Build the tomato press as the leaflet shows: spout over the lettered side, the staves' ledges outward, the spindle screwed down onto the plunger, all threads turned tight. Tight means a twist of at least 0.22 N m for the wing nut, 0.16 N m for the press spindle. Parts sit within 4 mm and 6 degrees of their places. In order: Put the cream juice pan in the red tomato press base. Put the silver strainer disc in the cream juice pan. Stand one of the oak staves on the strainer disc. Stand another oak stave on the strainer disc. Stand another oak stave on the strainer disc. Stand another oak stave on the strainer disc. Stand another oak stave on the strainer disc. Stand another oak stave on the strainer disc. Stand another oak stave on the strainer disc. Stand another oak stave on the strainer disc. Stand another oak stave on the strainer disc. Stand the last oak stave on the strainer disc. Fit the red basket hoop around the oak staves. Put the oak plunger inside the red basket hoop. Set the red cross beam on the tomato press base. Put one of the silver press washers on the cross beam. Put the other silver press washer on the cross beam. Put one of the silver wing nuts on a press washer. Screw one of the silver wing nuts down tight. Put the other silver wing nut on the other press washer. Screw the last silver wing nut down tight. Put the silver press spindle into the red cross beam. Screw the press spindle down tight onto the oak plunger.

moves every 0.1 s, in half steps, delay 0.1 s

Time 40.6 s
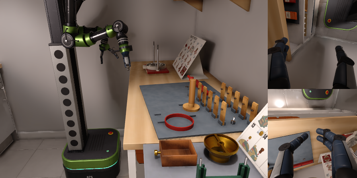C521 R493576554513596526497474597021t500480645i512519647m488519647e409537583 L445593689530595501405530498126t500575645i512426647m488426647e360518688

R576476355508560503500
R574476367508554503500
R560478395506542504500
R542484424503530503500
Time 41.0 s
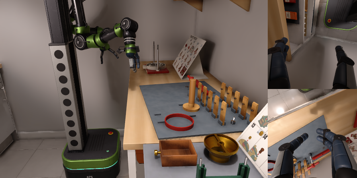C521 R504572532519595526527469591021t500480645i512519647m488519647e426537575 L445593689530595501405530498126t500575645i512426647m488426647e360518688

R522490458501518502500
hold
hold
hold
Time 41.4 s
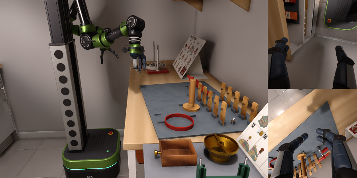C521 R510570522521594525540468586021t500480645i512519647m488519647e435535568 L445593689530595501405530498126t500575645i512426647m488426647e360518688

hold
hold
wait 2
R499500503
hold
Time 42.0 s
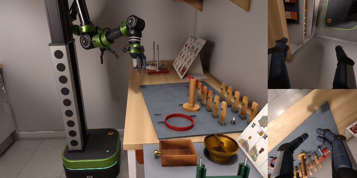C521 R510570522522594525540468586021t500480645i512519647m488519647e435535568 L445593689530595501405530498126t500575645i512426647m488426647e360518688

hold
hold
R499498503
R498488501e500490500 L498490501e501490497
R498474501e500476500 L498476501e501476497
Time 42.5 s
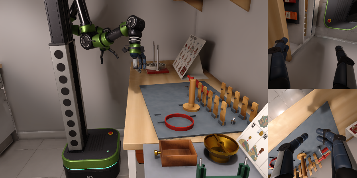C521 R510570523522594525540468586021t500480645i512519647m488519647e435536568 L445593689530595501405530498126t500575645i512426647m488426647e360518688

R498462501e500462500 L498464501e501464497
R498464501e500462500 L498464501e502464499
R498476501e500476500 L498476501
hold
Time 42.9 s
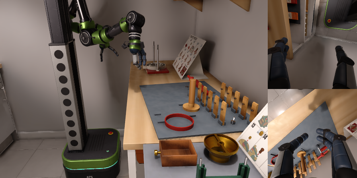C521 R510564522522594525540468586021t500480645i512519647m488519647e435529568 L445587689530595501405530498126t500575645i512426647m488426647e360512688

hold
hold
B500499502
B498497508
L498500501 B495494517
